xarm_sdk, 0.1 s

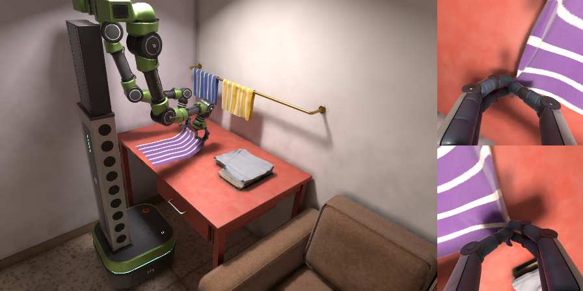R 490 -99 858, 26 1 -97, 95 -20 25, 0, tips 0 -4 141, 12 6 144, -12 6 144. L 502 137 858, 26 1 -97, -93 -27 -25, 0, tips 0 5 141, 12 -6 144, -12 -7 144. Base. Camera -485 -1534 1747, 54 70 -47, 80 -59 4
right.set_servo_cartesian([490.3, -99.1, 858.2, 165.3, -3.6, 78.9])
right.set_gripper_position(0)
right.move_thumb(0.0, -4.2, 140.9)
right.move_index(11.5, 5.7, 144.0)
right.move_middle(-11.5, 5.9, 144.1)
left.set_servo_cartesian([501.8, 137.0, 858.2, -165.4, -3.3, -74.9])
left.set_gripper_position(0)
left.move_thumb(0.0, 5.4, 141.2)
left.move_index(11.5, -6.5, 144.0)
left.move_middle(-11.5, -7.3, 144.1)
base.move(0.0, 0.0, 0.0)

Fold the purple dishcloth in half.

right.set_servo_cartesian([480.0, -97.2, 877.7, 161.6, -4.7, 79.4])
right.move_thumb(0.0, 8.7, 134.1)
right.move_index(11.5, -6.7, 138.2)
right.move_middle(-11.5, -5.9, 138.8)
left.set_servo_cartesian([490.3, 138.7, 878.5, -161.6, -3.7, -76.1])
left.move_thumb(0.0, -8.2, 133.8)
left.move_index(11.5, 4.7, 138.1)
left.move_middle(-11.5, 4.7, 138.6)
base.move(0.1, -0.1, 0.0)
